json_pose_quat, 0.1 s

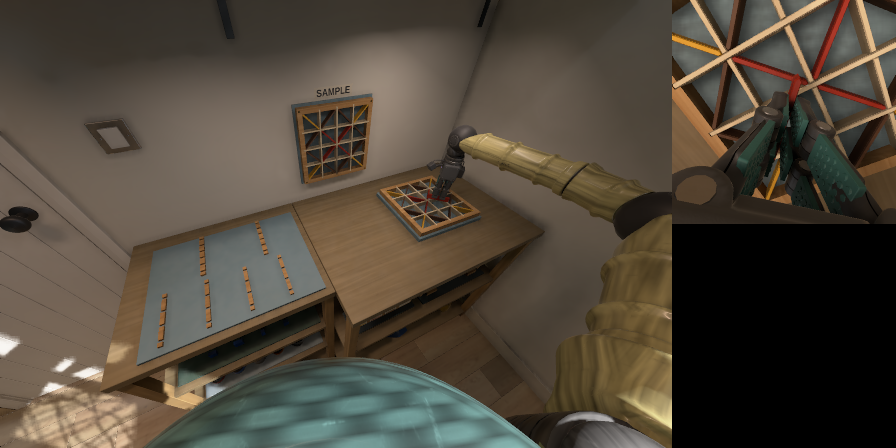R 824 -511 898, -1 2 -100, 89 -45 -2, 5. Base. Camera 132 -10 1457, 71 -8 -70, -11 -99 0
{"arm": {"position": [0.824, -0.511, 0.898], "rotation": [0.012, -0.851, -0.525, 0.000], "gripper": 0.005}, "base": [0.000, 0.000, 0.000]}

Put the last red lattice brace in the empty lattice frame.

{"arm": {"position": [0.836, -0.534, 0.883], "rotation": [0.009, -0.855, -0.519, 0.003], "gripper": 0.000}}
